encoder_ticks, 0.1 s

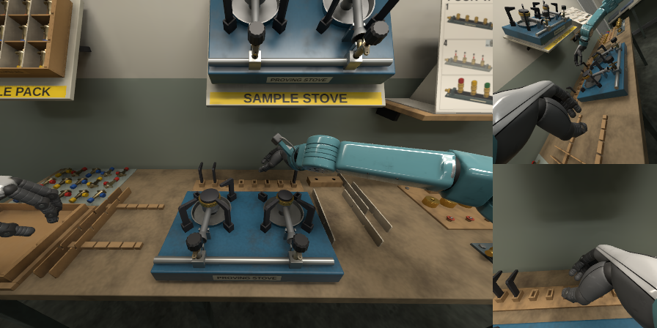R joints 110 36 -97 100 46 -49 119, 669 -59 138, 26 64 -72, 93 -35 3, 27, tips 15 26 125, 21 67 126, 4 68 125. L joints 125 105 -89 117 124 -67 -36, 409 385 182, 17 -20 -97, -65 72 -26, 22, tips 15 -28 124, 21 -65 125, 5 -65 125. Torso joints 184. Base. Head 0 33. Camera 212 0 437, 84 0 -54, 0 -100 0
3296,2455,949,3184,2575,1486,3406,27,15,26,125,21,67,126,4,68,125,3465,3243,1030,3381,3464,1284,1643,22,15,-28,124,21,-65,125,5,-65,125,184,0,0,2048,2048,2420

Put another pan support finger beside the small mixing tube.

3301,2437,944,3196,2519,1346,3537,27,15,26,125,21,68,126,4,68,125,3464,3242,1028,3381,3463,1286,1643,22,15,-28,124,21,-65,125,5,-65,125,185,0,0,2048,2047,2421
